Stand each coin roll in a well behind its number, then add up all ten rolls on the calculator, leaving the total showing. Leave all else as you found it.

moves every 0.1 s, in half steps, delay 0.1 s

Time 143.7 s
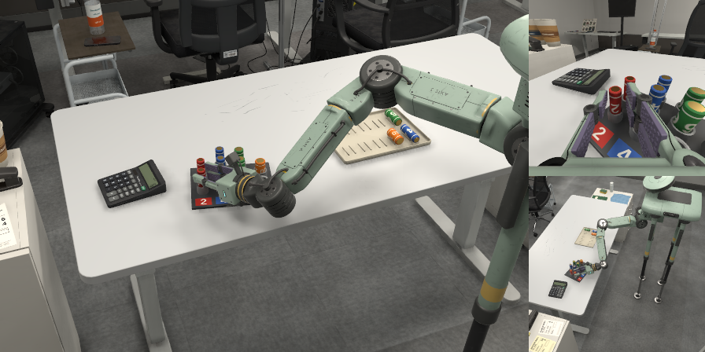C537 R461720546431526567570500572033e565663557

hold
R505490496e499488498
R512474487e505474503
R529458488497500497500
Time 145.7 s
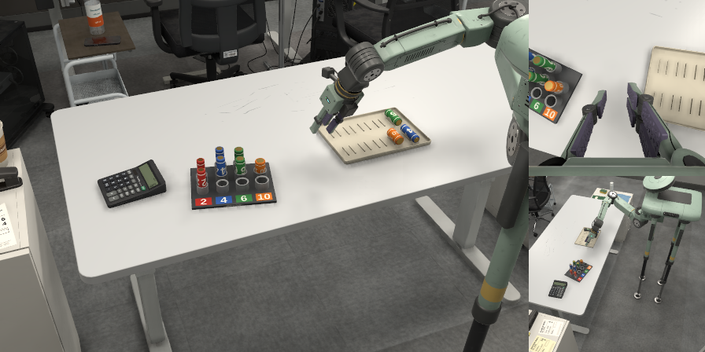C537 R537706581470590532584509553033e640641586

R595508553472508479500e573510490
R596508554472508479500e565512489
R595510553470508481500e555516490
R595512553470508481500e548516491
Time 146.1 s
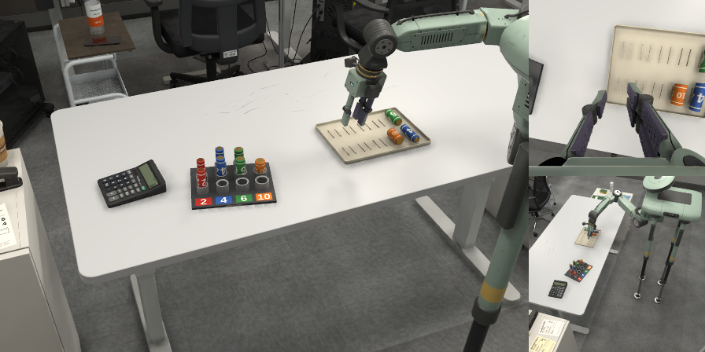C537 R561707594487599510589507546033e659645584

R596512554472508479500e538516492
R595514553472508479500e529516494
R595518553472508479500e520516496
R590520550473508481500e510514499
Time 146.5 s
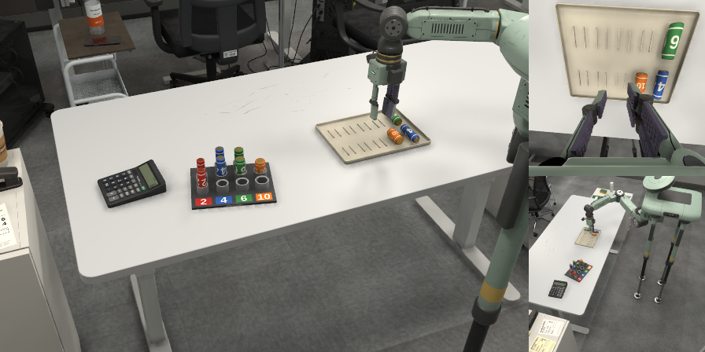C537 R579710604499600491592504540033e665647582

R582522543474506482500e506514500
R567524538481504487500
R549524529491502492500
R534522518498502494500
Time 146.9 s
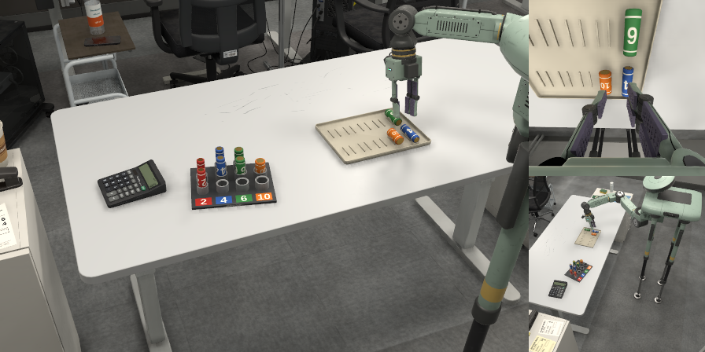C537 R595715613509596475593501536033e667651582

R519520510
R507514505
R503506503
hold
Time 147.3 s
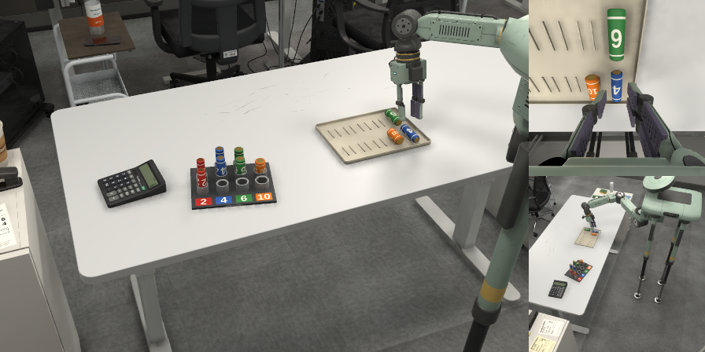C537 R599718615510596474594499535033e669654582

hold
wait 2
R498516501
R497534503498500501500e497512503
R497542503
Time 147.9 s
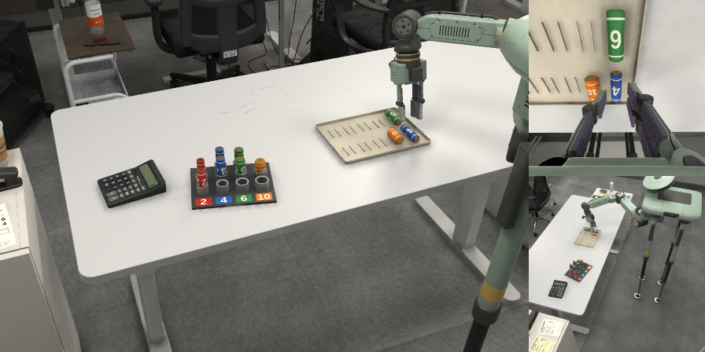C537 R599721615510596474594499535033e668655583

R498542501
R498532501501498502500
R500522503501498502479
R502510499
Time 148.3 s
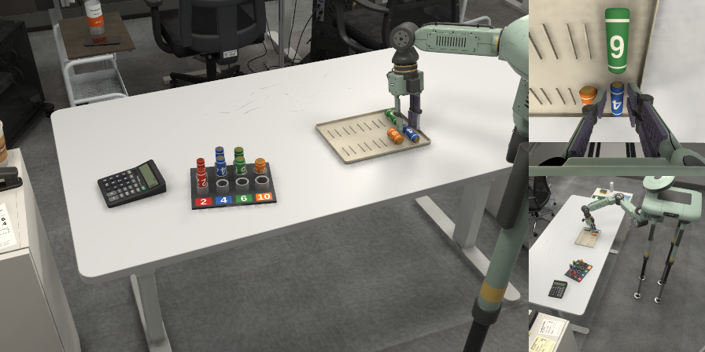C537 R598728615510596474593500536033e668659583

hold
hold
hold
hold
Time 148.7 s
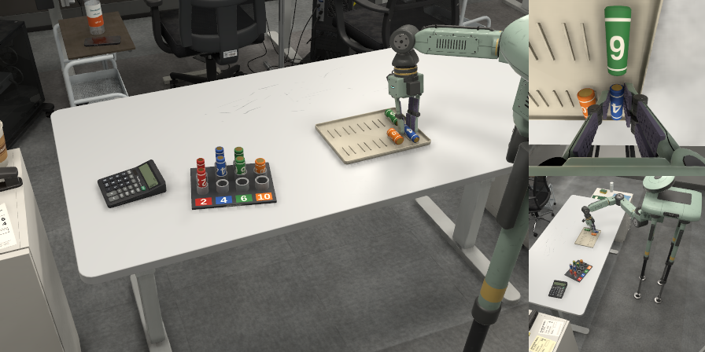C537 R598729615509596474593500536021e668659583

R500496500
R500484500
R500470500
R500454500e500472497
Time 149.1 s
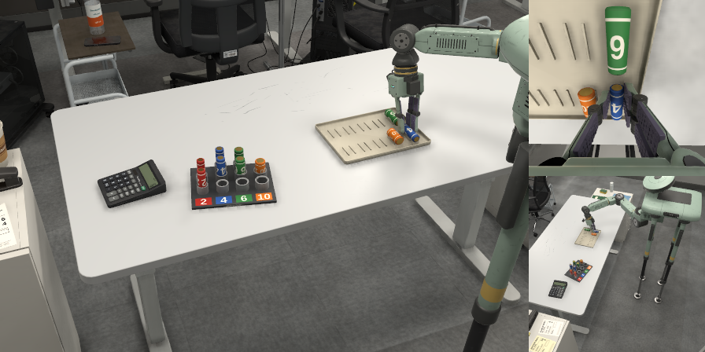C537 R598728615509596474593500536021e669659583

R500444500e502468496
R500464500e500480497
R500488500
hold
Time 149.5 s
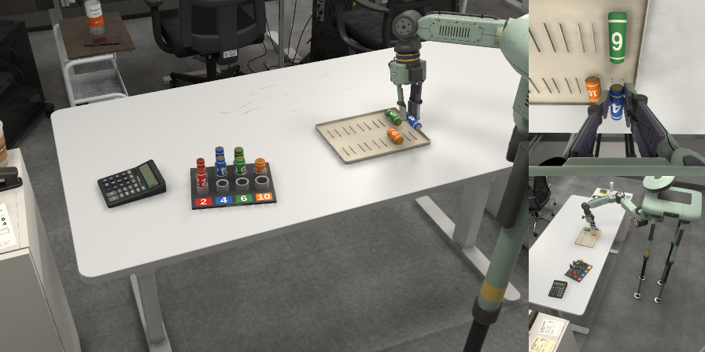C537 R598719615509596475593500536021e669654582

hold
R493476495501500502500
R482456489507498505500
R459446474516496510500e508466491
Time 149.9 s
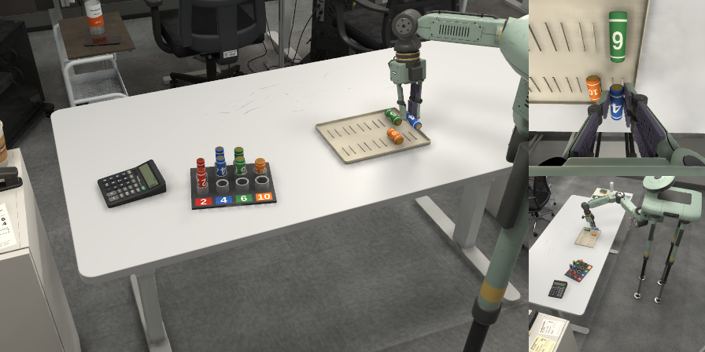C537 R598717615509596475593501536021e669653582

R438446461523494515500e509466489
R422454451526494518500e502470493
R415464447527494519500e495476497
R412472444528492521500e489480499
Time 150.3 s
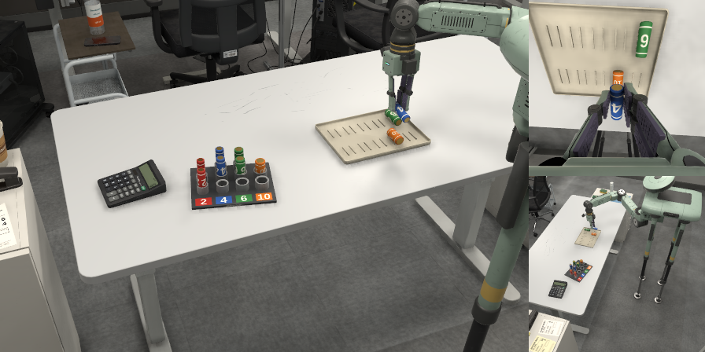C537 R586706607500600491592504540021e670646580

R409476443528492521500e481482503
R408480445528492521500e471480506
R409486446527492519500e461480510
R407488443528492521500e451480510
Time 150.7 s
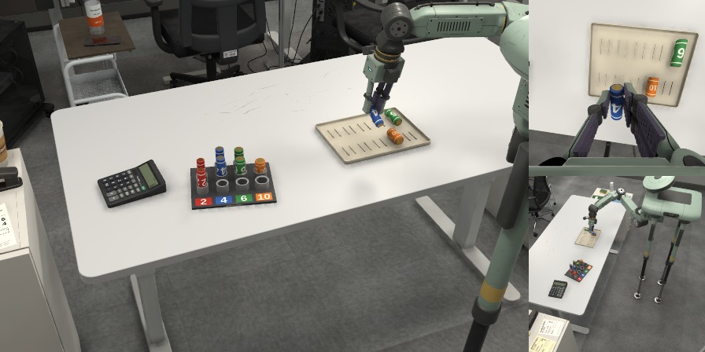C537 R566701595486598512588507546021e665641581

R407490443528492521500e441480511
R408492445530492519500
R405494444530492519500
R405498444528492521500e411520519
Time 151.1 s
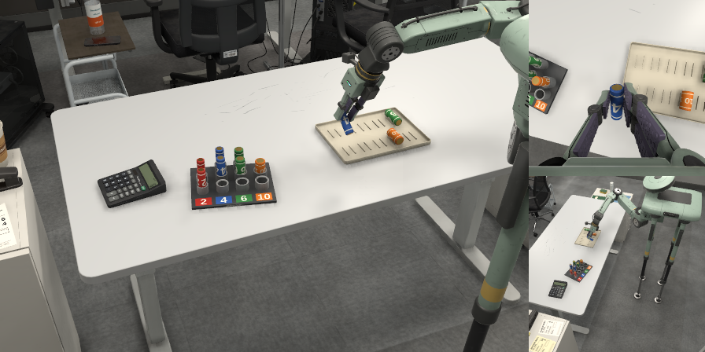C537 R546699583471590532584509553021e652637583

R406498446528492521500e402528515
R404500446531492521500
R405502447531492521500
R405504447530492519500
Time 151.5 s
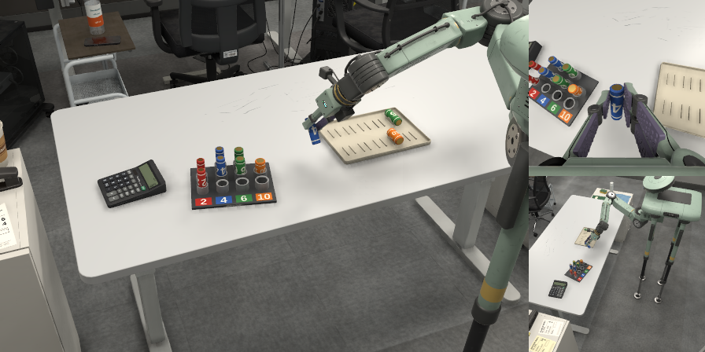C537 R526699571456576548580508560021e631639586

R405508450530492519500
R404510453530494519500
R403514451531492521500
R406518454530492519500e387528454
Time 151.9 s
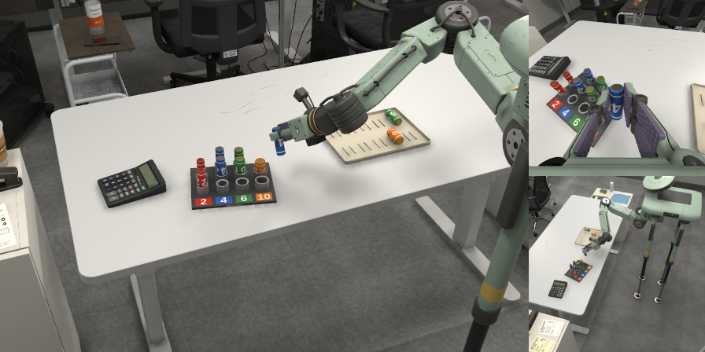C537 R505700560443557560575506566021e605642581

R407520459530492519500e396528449
R415524465526494518500
R428526475520496514500
R440526483512496508500
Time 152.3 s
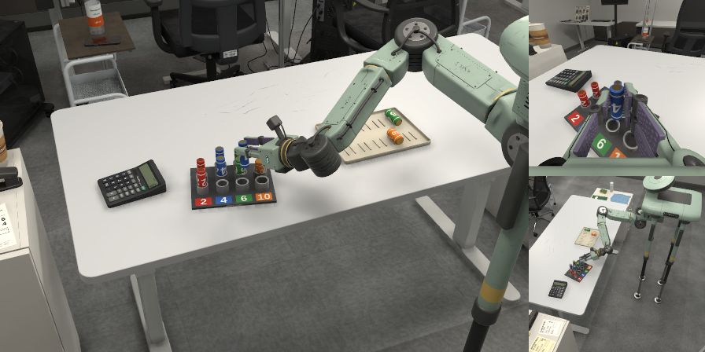C537 R485705551433535566571502571021e583649571

R453524491507498502500
R469518498
R482512500
R493508504
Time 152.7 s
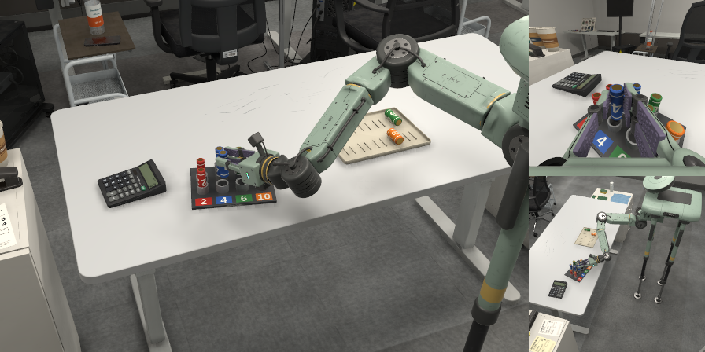C537 R474709547431528567569500572021e574655565

R498504501
R501500502501500502500
hold
hold
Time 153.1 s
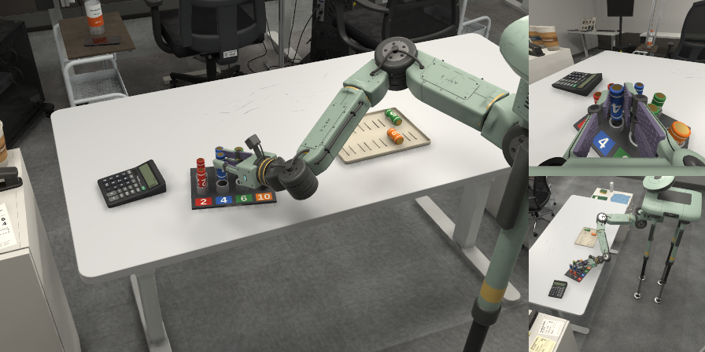C537 R473710547431528567569500572021e573656565

hold
R500512500
R500522500
R500522500
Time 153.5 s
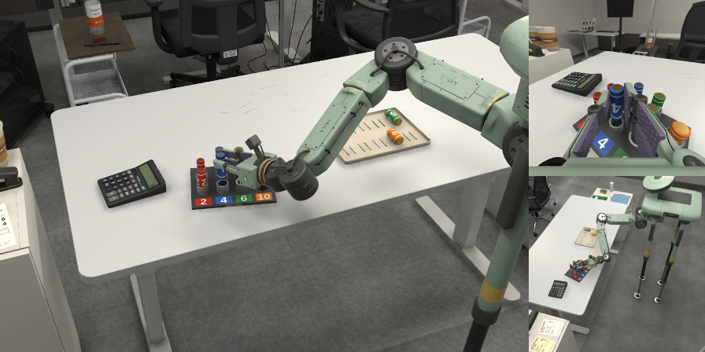C537 R473711548431528567569500572021e573656565

R500514500e492506494
R499514498e493502495
R499514498
R500518500
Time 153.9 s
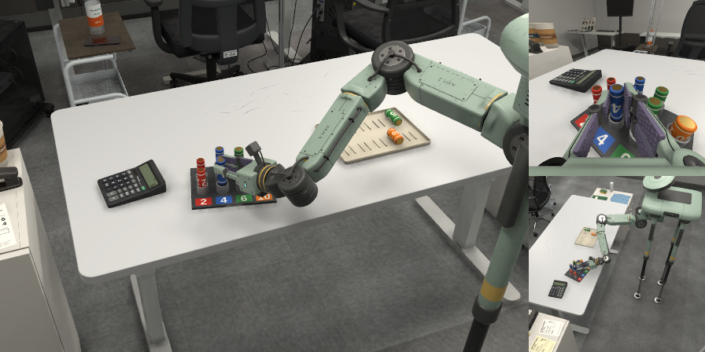C537 R473715548431528567570500572021e572658564

R501516502
R501516502
R500514500
R500508500
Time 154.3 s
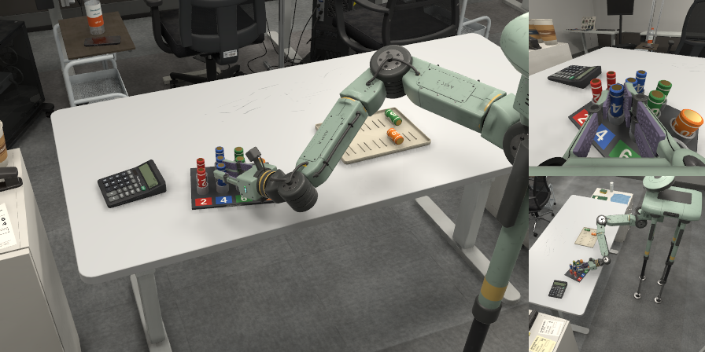C537 R473719548431528567569500572021e572660564

hold
hold
R500500500500500500515
R500500500500500500512
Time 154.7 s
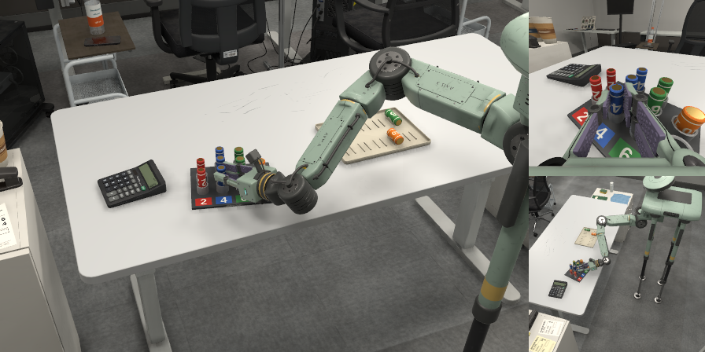C537 R473720548431528567569500572021e571661564

hold
hold
hold
hold
R505490496
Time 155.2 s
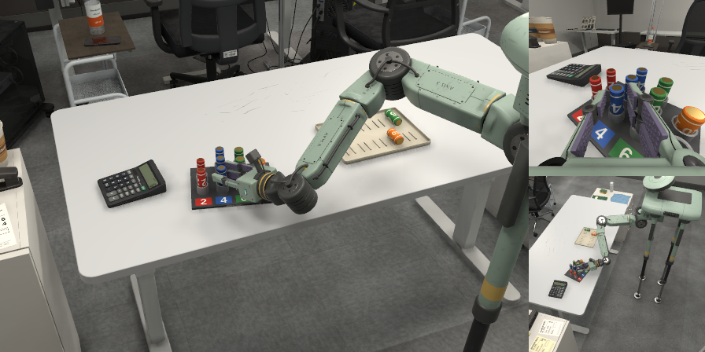C537 R473720548431528567569500572033e571661564

R514476488
R526460491499502498500
R541448505493502495500
R557448527487504490500
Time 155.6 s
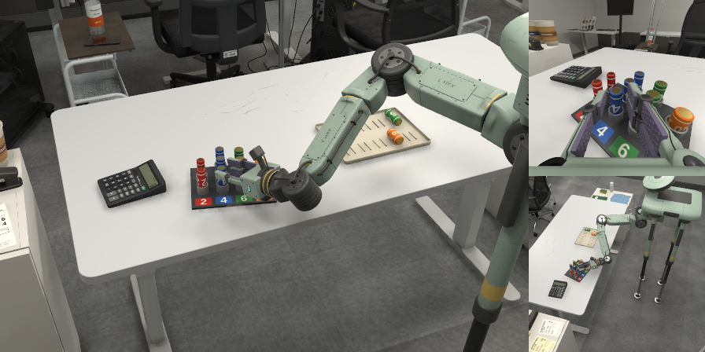C537 R476716546431528567570500572033e573658565

R574460550477506485500e582448553
R579476561472508482500
R581486567470508481500
R583490569472508479500
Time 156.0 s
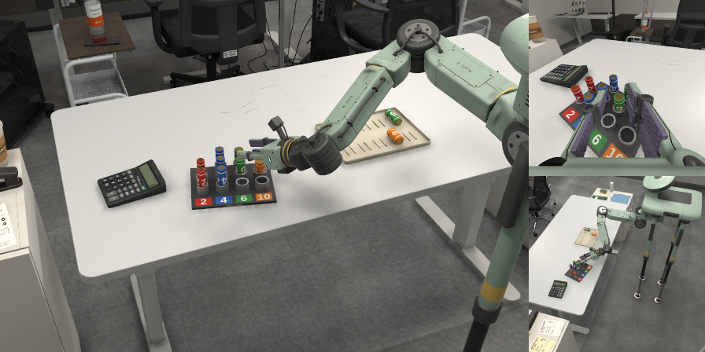C537 R491707555437545564573504569033e589648576

R587492571470508481500
R584496568470508481500e614476532
R585498572470508481500e615478523
R583500569470508481500e607484514
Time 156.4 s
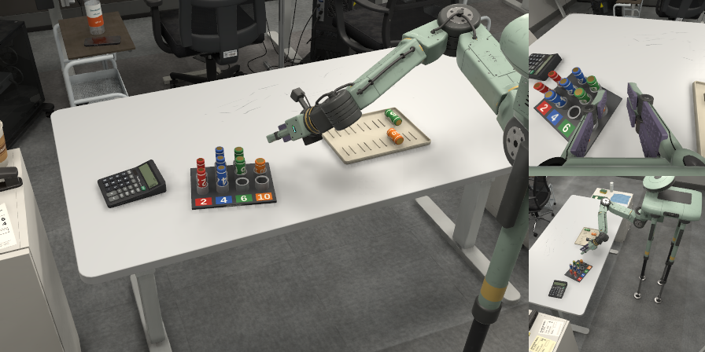C537 R509705570449566555577507563033e614643585

R584502570470508481500
R581502570470508481500
R583502569469508479500
R583504569470508481500
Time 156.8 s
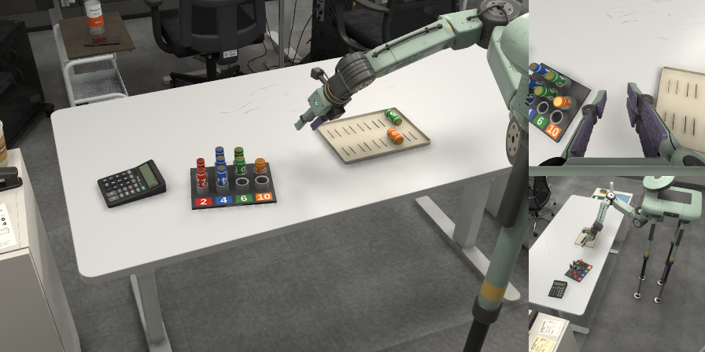C537 R527705585462583541582509557033e636641587

R583506569472508479500e560508496
R581506567472506479500e549506495
R580506569470506481500e539510496
R581508570470508481500e527514498
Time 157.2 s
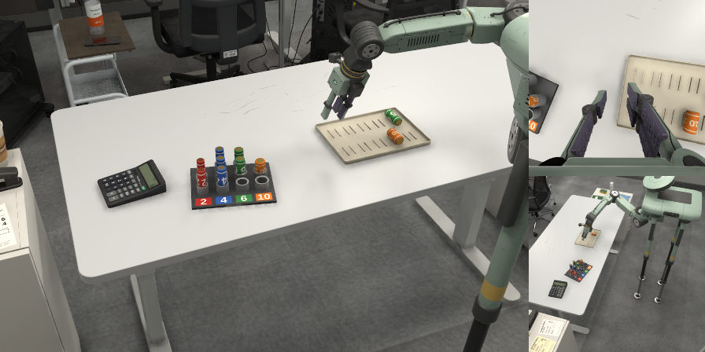C537 R545706599477594523586509550033e650643586

R581510567473508481500e516514500
R583512569472508479500e508512501
R581514567472508479500
R580516566472508479500
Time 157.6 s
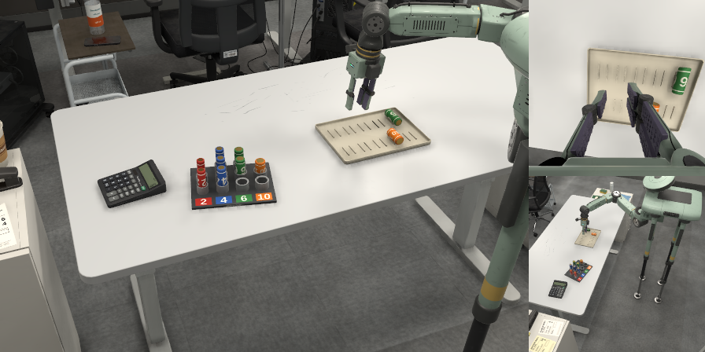C537 R563708614491600502590507544033e655646586

R578518567472508479500e475518508
R573520564476506481500e468516509
R565520555480506483500e464516510
R553522544484504487500
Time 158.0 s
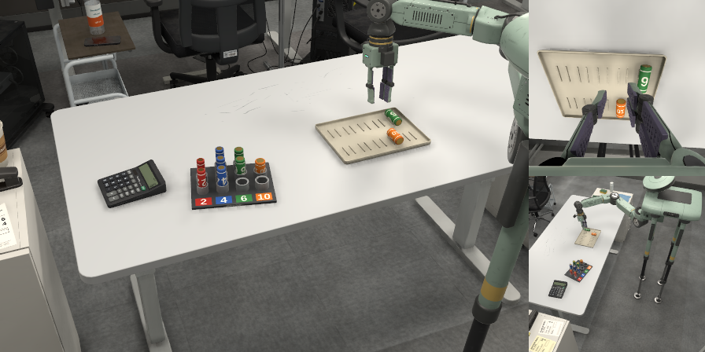C537 R582712630506598479593503537033e649651588

R542526537491502492500
R526524525
R515520514
R505512506
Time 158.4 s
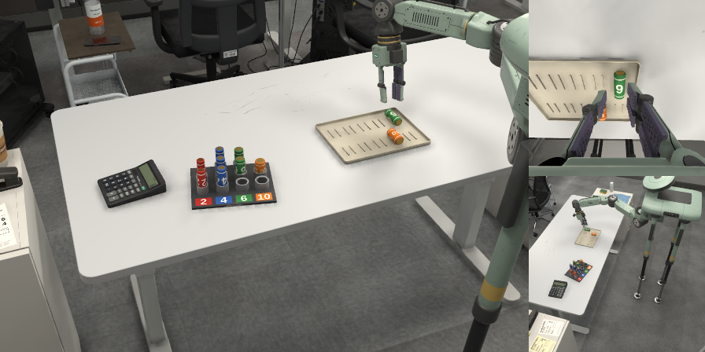C537 R589717637509596472594501535033e646655588

R503506503
hold
hold
hold
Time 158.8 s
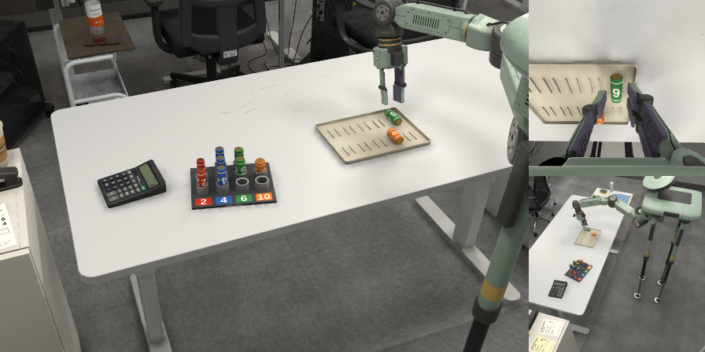C537 R590718637510596473593500536033e646656588

hold
R498516501
R497534503499502498500
R497542500e490514503
R497540500e496514501
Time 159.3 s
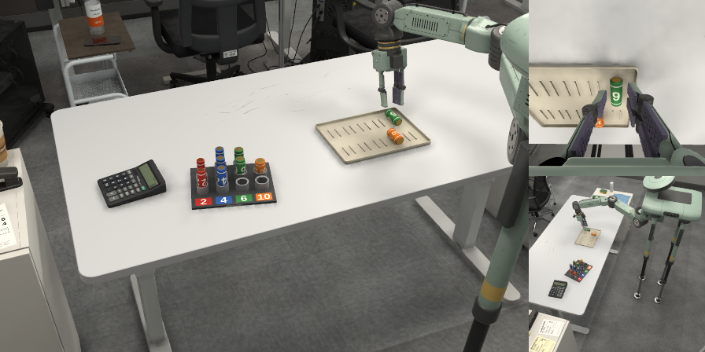C537 R590722638510596473594500535033e646658589

R498530501
R500520500502500499481
R502512499
hold
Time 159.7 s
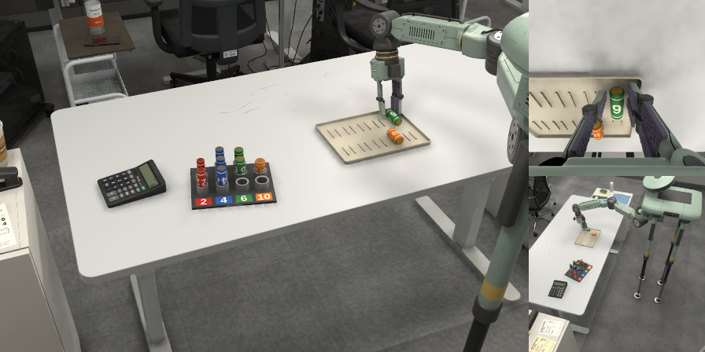C537 R590729638511596472594500535032e645661589

hold
hold
hold
R500496500
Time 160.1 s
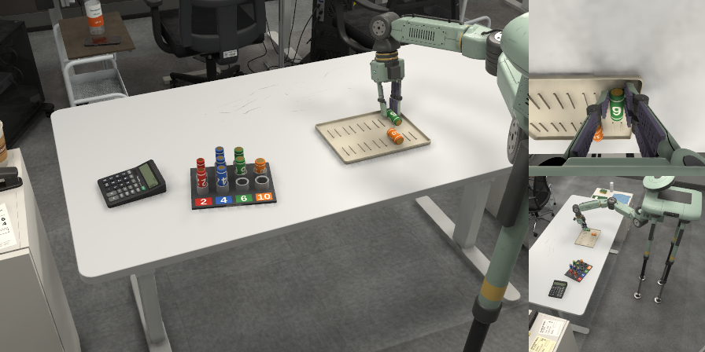C537 R590729638511596473594499535023e645661589

R500484500
R500468500
R499452498
R499446498e500470497
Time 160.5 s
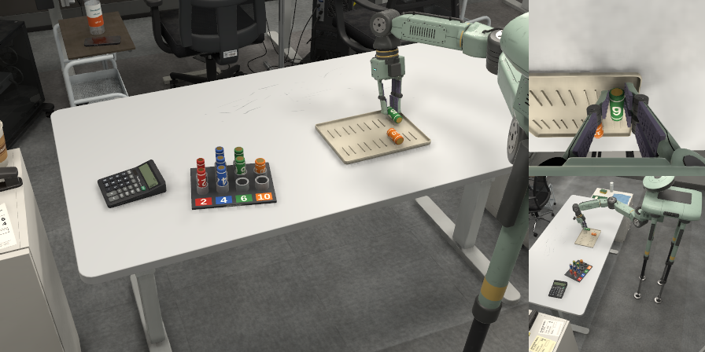C537 R590726638511596473594499535023e645659589

R500464500
R500486500
hold
hold
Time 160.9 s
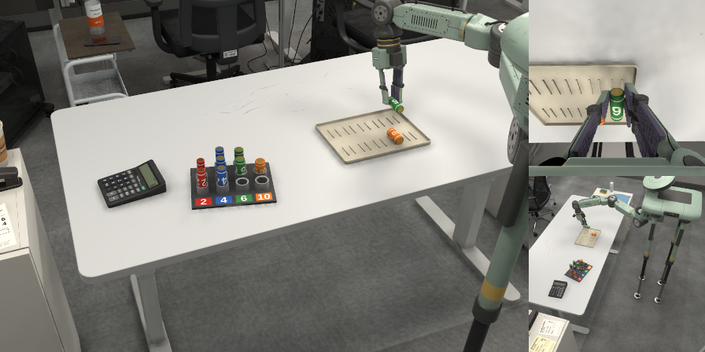C537 R590719637511596473594499535023e645655589

R495478494501498502500
R487456485507498505500
R470444468515496511500
R451446452521494516500e549458484
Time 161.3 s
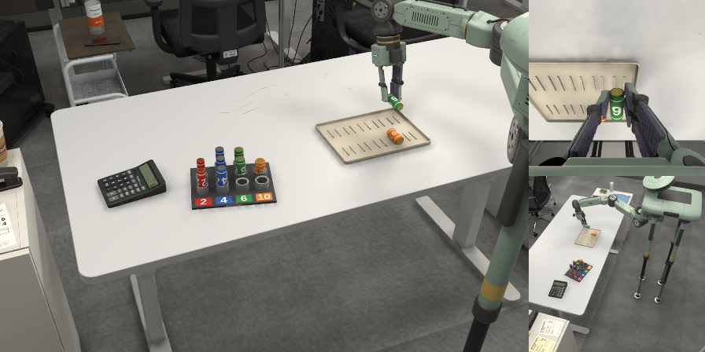C537 R588714636510596475593500536023e647653588

R438454440526492518500e545456482
R433462434527492519500
R429470429528492521500
R428474428528492521500e522480489
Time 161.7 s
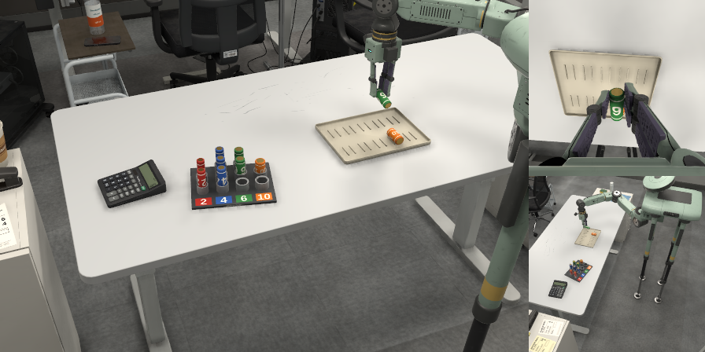C537 R576705624498600495591504541023e657645585

R426480426528492521500e511478491
R423484426528492521500e500478494
R423488429527492522500e490482498
R423488429528492521500e479480500
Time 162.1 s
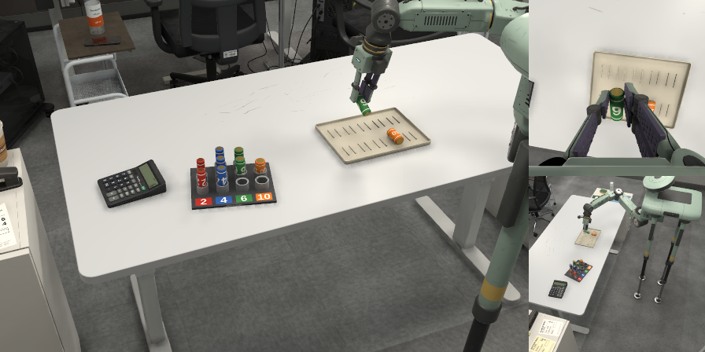C537 R558700606481596519587508549023e659639583

R425492427528492521500e470482502
R425494427527492519500
R423496429528492521500
R422498430530492519500
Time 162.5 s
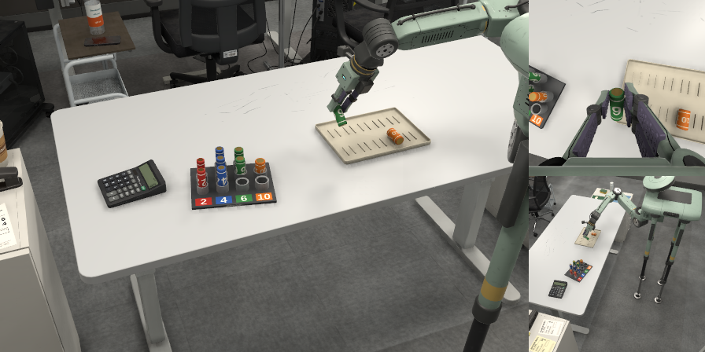C537 R543699592467588535583509555023e652636583

R420500429530490519500
R423502432528492518500
R422504430528492521500
R419506430529492522500e387508494
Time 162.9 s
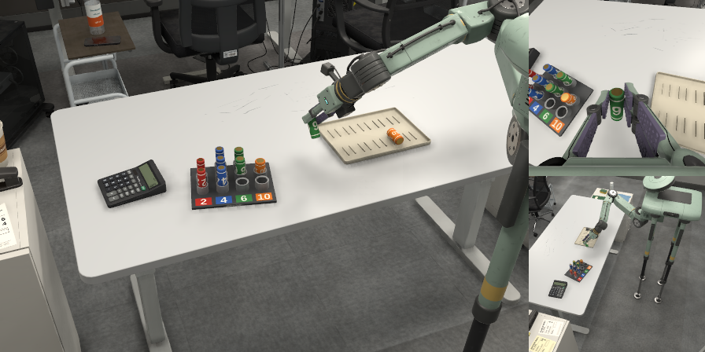C537 R527699577453573551579508561023e635636585

R422508433530492519500
R421510436530492519500
R418516436530492519500
R421522441528492518500
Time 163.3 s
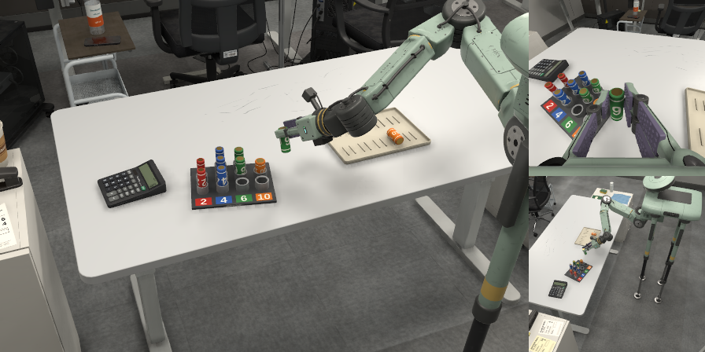C537 R509700563440552561574505568023e609639582

R429524450524492516500
R436526460520494514500
R451524473512498508500
R462522483
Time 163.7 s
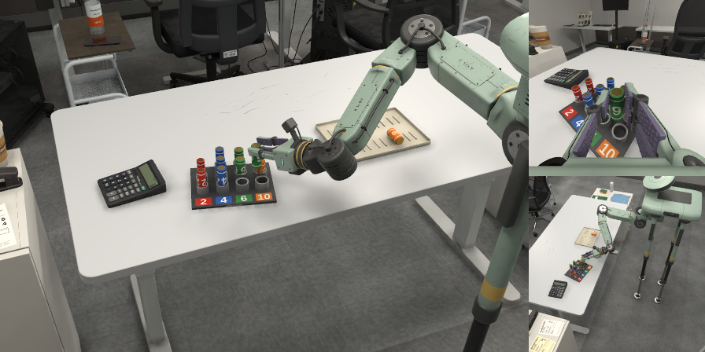C537 R493706551431532565569501572023e587648574

R472518492
R485514497e488502492
R494506500e495500497
R498500501e499498498
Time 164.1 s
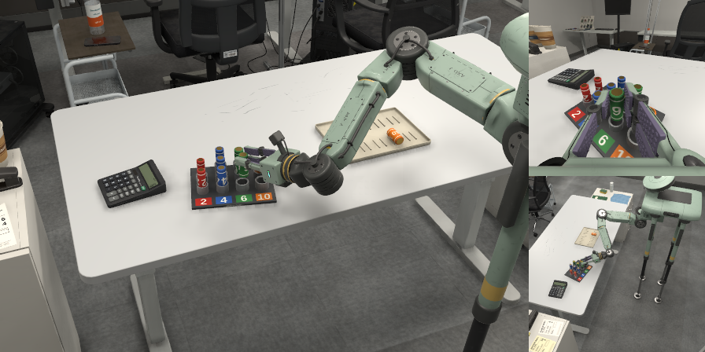C537 R486710549431530566569501572023e580652570

Re500498500
hold
R500498500501500502500
hold
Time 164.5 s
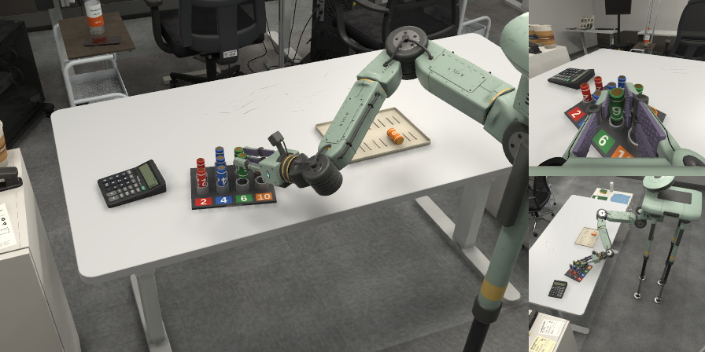C537 R486710549431530566569501572023e580651570

hold
R497506503500500497500
R494514505
R495518504
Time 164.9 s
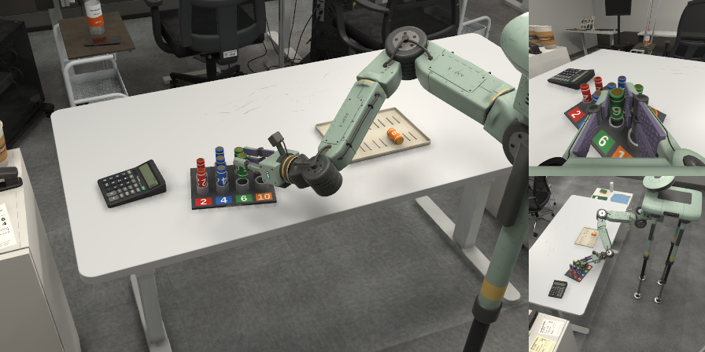C537 R486710549431530566569500572023e580652570

R498516501
R502514499
R502514499
R500514500
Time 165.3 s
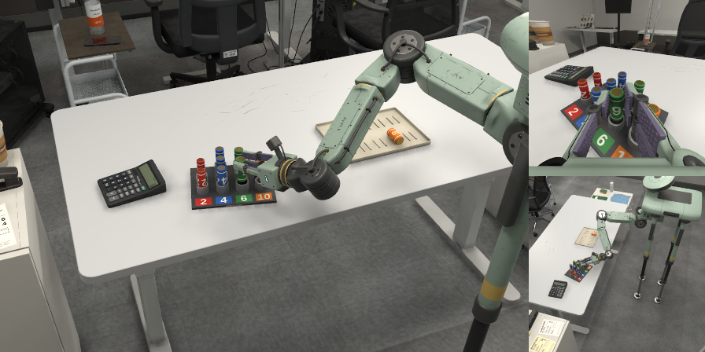C537 R485714549431530566569500572023e579655570

R500512500
R500516500
R500518500
R500518500
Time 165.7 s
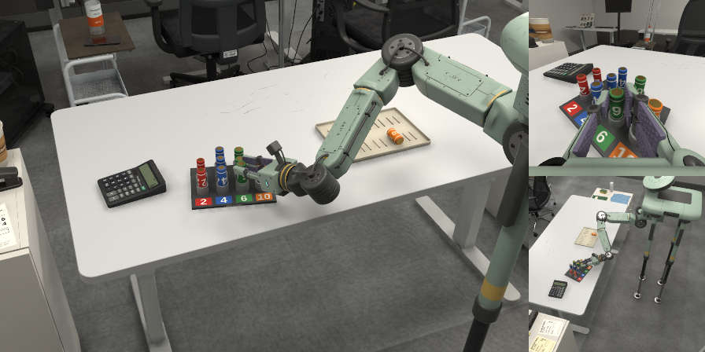C537 R485718549431530566569500572023e578657570

R500514500
R500506500
hold
hold
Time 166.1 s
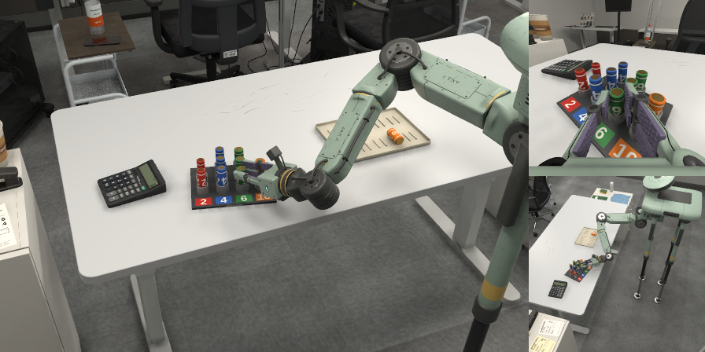C537 R485720549431530566569500572023e578658570

R500500500500500500514
R500500500500500500509
hold
hold
hold
